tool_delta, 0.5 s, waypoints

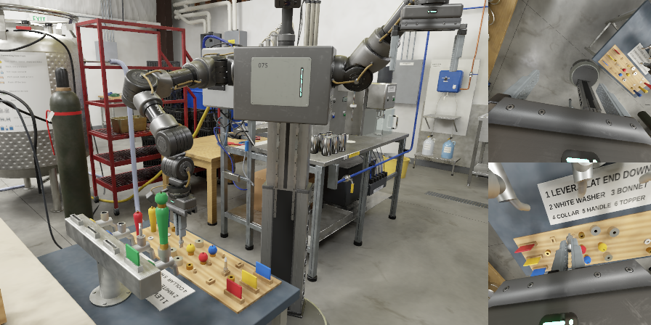R -189 479 946, 0 100 0, -74 0 68, 8. L 392 -16 773, 0 100 0, -95 0 31, 110. Base. Camera 655, 0 26 97, 100 -1 0

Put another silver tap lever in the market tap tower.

R584627427499500497492 L500500500 B500500500
